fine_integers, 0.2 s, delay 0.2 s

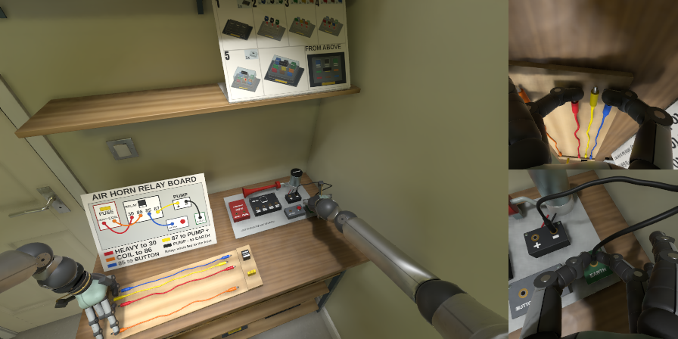R 716 -398 70, 73 -20 -65, -22 -97 6, 4, tips 0 -11 144, 23 78 145, 0 11 146, -23 79 145. L 465 395 11, -1 -22 -98, 99 16 -4, 21, tips 0 20 128, 23 -103 129, 0 -19 131, -23 -101 131. Base. Camera 137 -14 792, 75 -14 -64, -18 -98 0
71596,-39784,6988,27174,-2572,12281,394,0,-1095,14419,2303,7766,14544,0,1069,14613,-2303,7915,14492,46492,39477,1127,19275,22867,-2623,2077,0,1955,12839,2303,-10279,12905,0,-1892,13070,-2303,-10068,13092,0,0,0

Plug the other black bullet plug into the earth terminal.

71394,-39833,5033,27226,-2540,12138,0,0,696,13595,2303,7757,14551,0,-2031,12718,-2303,7884,14506,46539,39426,977,19292,22877,-2642,2113,0,1984,12891,2303,-10279,12918,0,-1886,13081,-2303,-10322,12843,0,-2,1
